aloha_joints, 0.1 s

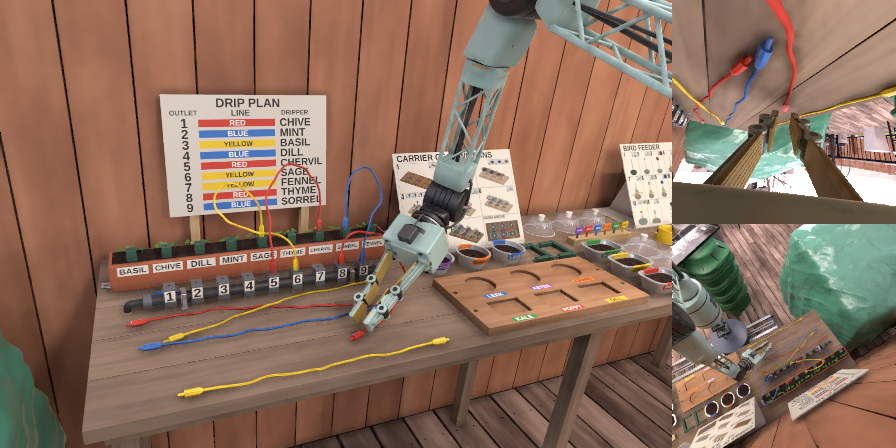R joints 82 65 105 64 60 11, 379 -599 47, 73 39 -56, -47 88 0, 24. Torso joints 266. Base. Camera 774 166 602, -35 -85 -38, -93 36 6
[1.433, 1.131, 1.827, 1.118, 1.051, 0.198, 0.14, 0.266, 0.000, 0.000, 0.000]

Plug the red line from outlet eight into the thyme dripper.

[1.428, 1.152, 1.831, 1.150, 1.040, 0.173, 0.14, 0.266, 0.000, 0.000, 0.000]
